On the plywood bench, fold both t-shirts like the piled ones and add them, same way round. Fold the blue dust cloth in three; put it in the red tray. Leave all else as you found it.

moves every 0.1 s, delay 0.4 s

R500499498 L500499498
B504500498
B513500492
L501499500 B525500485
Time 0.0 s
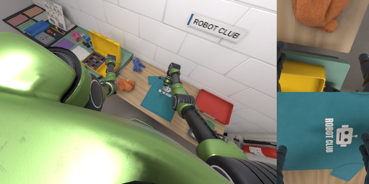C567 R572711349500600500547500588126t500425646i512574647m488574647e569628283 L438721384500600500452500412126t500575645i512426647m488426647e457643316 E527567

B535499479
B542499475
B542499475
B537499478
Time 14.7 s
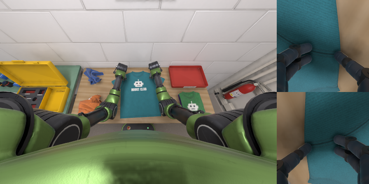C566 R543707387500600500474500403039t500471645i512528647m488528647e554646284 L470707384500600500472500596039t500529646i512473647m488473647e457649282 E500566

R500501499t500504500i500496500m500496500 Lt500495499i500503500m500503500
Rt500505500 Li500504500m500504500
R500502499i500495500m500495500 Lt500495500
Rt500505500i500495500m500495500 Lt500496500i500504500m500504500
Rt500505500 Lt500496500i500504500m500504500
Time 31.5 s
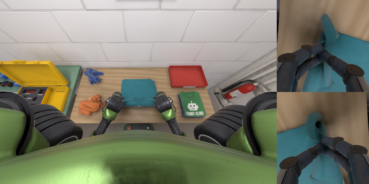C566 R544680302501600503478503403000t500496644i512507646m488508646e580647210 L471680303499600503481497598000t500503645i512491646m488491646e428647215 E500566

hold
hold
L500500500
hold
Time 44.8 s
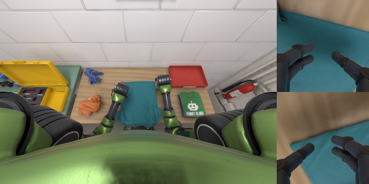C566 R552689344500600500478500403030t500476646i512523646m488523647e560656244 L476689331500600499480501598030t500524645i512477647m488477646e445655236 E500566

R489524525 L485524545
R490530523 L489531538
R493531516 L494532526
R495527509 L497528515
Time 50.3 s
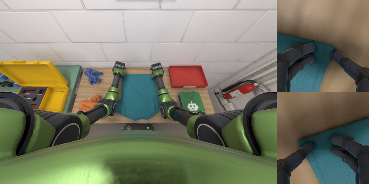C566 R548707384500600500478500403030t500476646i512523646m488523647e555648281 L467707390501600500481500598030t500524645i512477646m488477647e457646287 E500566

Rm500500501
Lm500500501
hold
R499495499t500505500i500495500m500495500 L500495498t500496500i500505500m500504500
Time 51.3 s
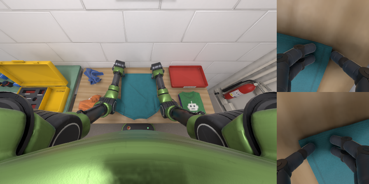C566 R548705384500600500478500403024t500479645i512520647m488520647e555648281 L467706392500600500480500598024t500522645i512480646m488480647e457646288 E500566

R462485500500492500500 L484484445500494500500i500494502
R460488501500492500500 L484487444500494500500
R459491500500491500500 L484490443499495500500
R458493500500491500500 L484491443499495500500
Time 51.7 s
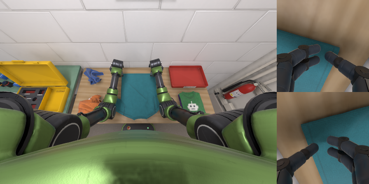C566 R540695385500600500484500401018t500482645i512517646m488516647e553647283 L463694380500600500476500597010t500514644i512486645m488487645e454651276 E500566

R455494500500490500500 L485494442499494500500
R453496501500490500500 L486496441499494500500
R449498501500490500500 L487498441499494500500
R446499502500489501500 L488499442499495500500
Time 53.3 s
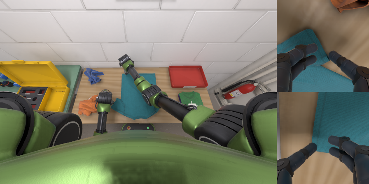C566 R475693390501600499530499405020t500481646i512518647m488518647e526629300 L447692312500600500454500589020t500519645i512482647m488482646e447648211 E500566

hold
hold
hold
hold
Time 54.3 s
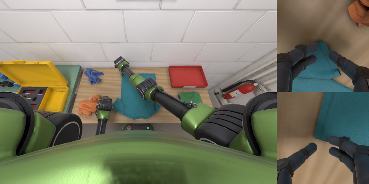C566 R466699391500600500537500407020t500481646i512518647m488518647e520620305 L446698304500600500452500588020t500519645i512482647m488482646e446644203 E500566

hold
R501499499
R502501499500499500500 L501501500
R504505498 L502505500
R506510498 L504511500
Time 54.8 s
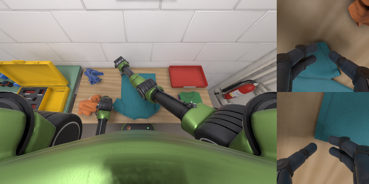C566 R466699391500600500537500407020t500481646i512518647m488518647e520621305 L446698304500600500452500588020t500519645i512482647m488482646e446644203 E500566

R509516497 L506517500
R509517497 L506519500
R509516497 L505516500500499500500
R506510498 L504511500
R504505498
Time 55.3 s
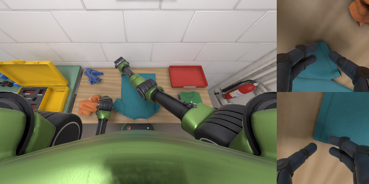C566 R467701390500600500538500407020t500481646i512518647m488518647e520621305 L447701304500600500452500588020t500519645i512482647m488482646e445645203 E500566

L502502499500500500500
L501500499
R501499499
hold
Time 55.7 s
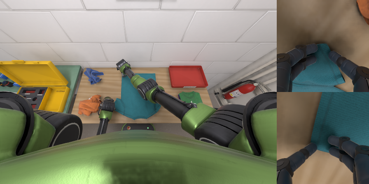C566 R469706390500600500538500407020t500481646i512518647m488518647e521621305 L448706305500600500451500587020t500519645i512482647m488482646e444645204 E500566

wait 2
R501500499 L501500499
R501501499 L501501499
R501502499
R501502499 L501501499
R501502499
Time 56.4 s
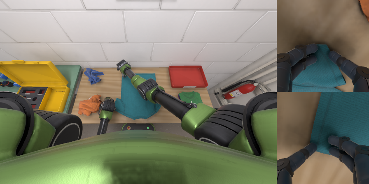C566 R469706390500600500538500407020t500481646i512518647m488518647e521622305 L448706305500600500451500587020t500519645i512482647m488482646e444645204 E500566

L501501499
hold
Rt500499500 L500501500
R502502498
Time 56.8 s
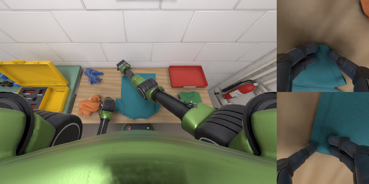C566 R469707390500600500538500407020t500481646i512518647m488518647e520621306 L448707305500600500451500587020t500519645i512482647m488482646e443645204 E500566

hold
Lm500500501
hold
Ri500501500
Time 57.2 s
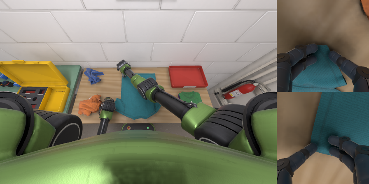C566 R469707390500600500538500407019t500481645i512518647m488518647e520620306 L448707305500600500451500587020t500519645i512482647m488482646e443645204 E500566

L501501499
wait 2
Rt500504500i500496500m500495500 Lt500495500i500505500m500505500
hold
R501502499t500504500i500496500m500495500 Lt500495500i500505500m500505500
Rt500504500i500495500m500495500 Lt500495500i500505500m500505500
Rt500504500m500495500 Lt500495500i500505500m500504500
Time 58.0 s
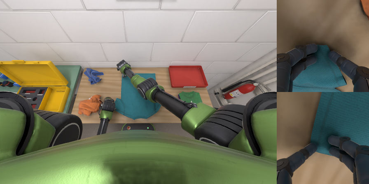C566 R469707390500600500538500407020t500481645i512518646m488518647e520621306 L448707305500600500451500587019t500519645i512482647m488482647e444645205 E500566

Rt500504500i500495500m500495500 L500502499t500495500i500505500m500504500
Rt500504500i500495500m500495500 Lt500495500i500505500m500504501
Rt500504500i500495500m500495500 Lt500495500i500505500m500504501
Rt500504500i500495500m500495500 Lt500494500i500505500m500504501
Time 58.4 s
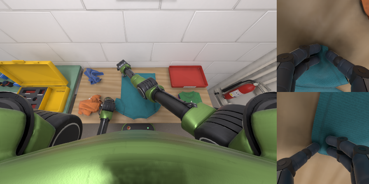C566 R469707390500600500538500407010t500486645i512513646m488513647e520620307 L448707305500600500451500587007t500512646i512488647m488489646e443645205 E500566

R501501498t500504500i500495500m500494500 L500502500t500497499i500506499m500500499
Rt500505500i500495500m500494500 L500502500i500507499m500500499
Rt500505500i500494500m500494499 Lt500490496i500507497m500506498
R501502499t500506500m500494499 L500501499t500479489i500515492m500516493
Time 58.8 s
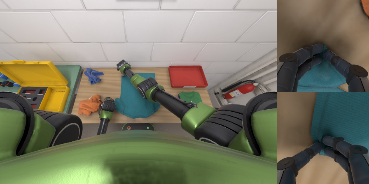C566 R469707390500600500538500407000t500491645i512508647m488508647e520620307 L448707305500600500451500587000t500509647i512492648m488492647e443645205 E500566

Rt500507497i500494497m500493497 Lt500469481i500522487m500524488
Rt500520489i500484491m500482491 Lt500468478i500525485m500525486
R502502498t500530480i500475485m500473485 L501501499m500524487
Rt500531478i500473484m500472483 L501502499
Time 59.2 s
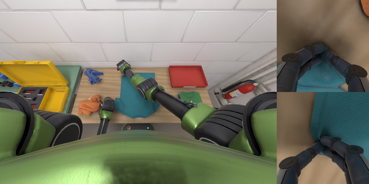C566 R469707390500600500538500407000t500493646i512505648m488505648e520621306 L448707305500600500451500587000t500508646i512494647m488492647e444645205 E500566

Rt500529480i500476486m500473484
hold
hold
L500501499
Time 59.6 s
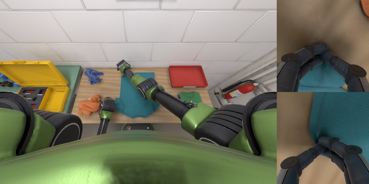C566 R469707390500600500538500407000t500497644i512500645m488503647e520621306 L448707305500600500451500587000t500506645i512495646m488495646e443645204 E500566

R501502498
hold
hold
L501502499
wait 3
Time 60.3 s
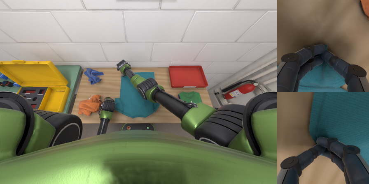C566 R469707390500600500538500407000t500497644i512498645m488503647e520621306 L448707305500600500451500587000t500506645i512495646m488495646e443645204 E500566

hold
hold
L501501499
hold
hold
hold
L500502499
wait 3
R502499499 L503495499500501500500
R504495499500501501500 L506487499500503500500
R506490499500503503500 L511476500500505500500
R508485498500504505500 L515468500500507500500
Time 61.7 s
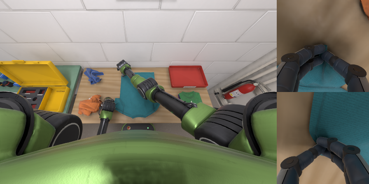C566 R469707390500600500538500407000t500497644i512498645m488503647e520620306 L448707305500600500451500587000t500506645i512495646m488495646e443645204 E500566

R509483498500505506500i500482488 L520465499500509500500
R511483498500505506500t500525482 L523465499500511500500
R512485499500506507500 L526467500500512500500
R513487500499505507500 L528469501500513500500
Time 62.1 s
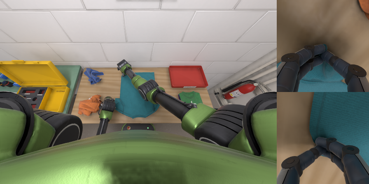C566 R470705390498600500536501407000t500499643i512496644m488503647e522623304 L450702305500600500454500589000t500506645i512495646m488495646e443645204 E500566

R515488500499505508500 L531471501500514500500
R515489500499505508500 L533473500500514500500
R517490499499505508500 L535475499500515500500
R517490499499505509500 L536477500500515500500
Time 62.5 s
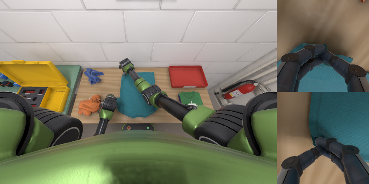C566 R474700390490599500530503405000t500500643i512496644m488503647e528631299 L459690305500600500467500594000t500506645i512495646m488495646e436646207 E500566

R518492499499505509500 L537479500499515500500
R519493500499505510500 L538481500499516499500
R519494500499506510500 L539485500499517499500
R520496500498506511500 L540490500500517499500
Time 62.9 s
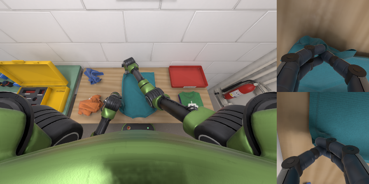C566 R478697390482598500525505403000t500500643i512496644m488503647e532634297 L468682305499600501481499598000t500506645i512495646m488495646e433647212 E500566

R519498499498507512500 L541498500500517500500
R520501499497507513500 L541505500500518500500
R519503499497507513500 L539512500500517500500
R519506499496507513500 L537517500500517499500
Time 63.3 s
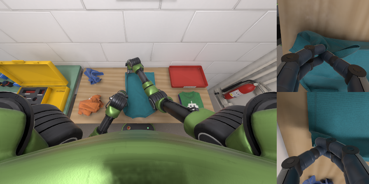C566 R484694390470595501517506402000t500500642i512496644m488503647e539639293 L482676305500600500502500600000t500505645i512496646m488495645e432651224 E500566

R518507500496507513500 L535521500500516499500
R517508500496507513500 L534523500500515499500
R516508500496507512500 L533525500500514499500
R515508500496506512500 L532526500500514499500
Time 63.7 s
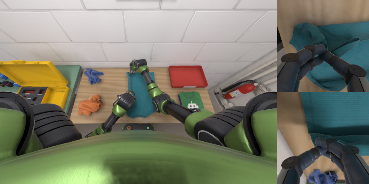C566 R490695390456590501508505400000t500500642i512496643m488503647e544642290 L494679305499600500521500598000t500505645i512496646m488495645e433653231 E500566

R514510499496506511500 L531527501500513500500
R514511499496505511500 L530528501500513500500
R512511499497505510500 L529530501500512499500
R511511500497504509500 L526530500500510499500
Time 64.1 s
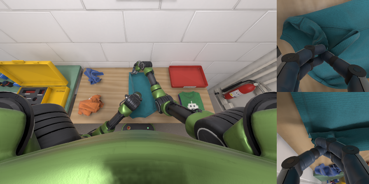C566 R494697390445584501501501400000t500500642i512496643m488503647e548644289 L504686305500600500536500593000t500505645i512496646m488495645e435654234 E500566

R509509500497504507500 L521526500500508499500
R507507500498503505500 L515520500500506499500
R504504500 L509512500
L504506499
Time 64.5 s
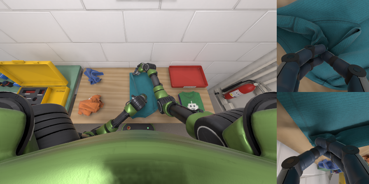C566 R498701390435576501495497400000t500500642i512496643m488503647e551644288 L514696306499600500549501587000t500505645i512496646m488495645e438654238 E500566

hold
hold
hold
hold
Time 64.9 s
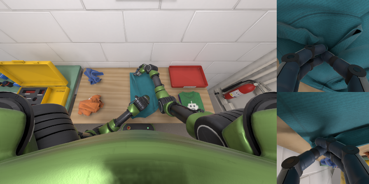C566 R500703390431572501492494400000t500500642i512496643m488503647e552645288 L519702306500600499554501584000t500505645i512496646m488495645e440655240 E500566

hold
R499499499
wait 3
L496495499501499500500
L492489499501498500500
L485483498501496500500
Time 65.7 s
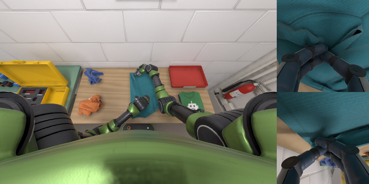C566 R500704390431572501492494400000t500500642i512496643m488503647e552645288 L519703306500600500554500584000t500505645i512496646m488495645e440655240 E500566

L481478498500495500500
L477477497500493500500
L475476498500493500500
L473478498500492501500
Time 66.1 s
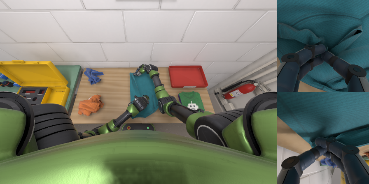C566 R500703390431572501492494400000t500500642i512496643m488503647e552645288 L517700306500600500553499585000t500505645i512496646m488495645e439655239 E500566

L472479498500491501500
L471481498500490501500
L470482497500490500500
L470483497500490500500
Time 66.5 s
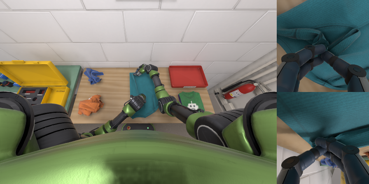C566 R500703390431572501492494400000t500500642i512496643m488503647e552645288 L509693305501600500546500589000t500505645i512496646m488495645e436654235 E500566

L472486498500491500500
L487496499500497501500
L505508500500504501500
L519517500500509501500
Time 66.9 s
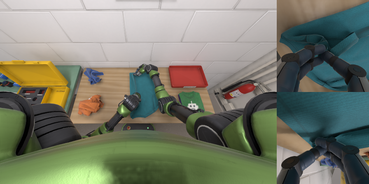C566 R500703390431572501492494400000t500500642i512496643m488503647e552645288 L499687305501600500535500594000t500505645i512496646m488495645e433653230 E500566

L525522501500511500500
L526523500500511500500
L526523500500510500500
L524524500501509500500
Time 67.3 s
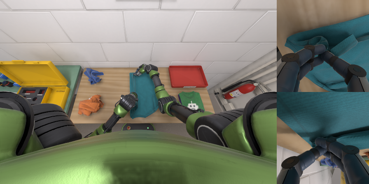C566 R500703390431572501492494400000t500500642i512496643m488503647e553645289 L498687305500600500536500593000t500505645i512496646m488495645e433652230 E500566

L523524501501508500500
L519521501500506499500
L515516500500504499500
L509509499
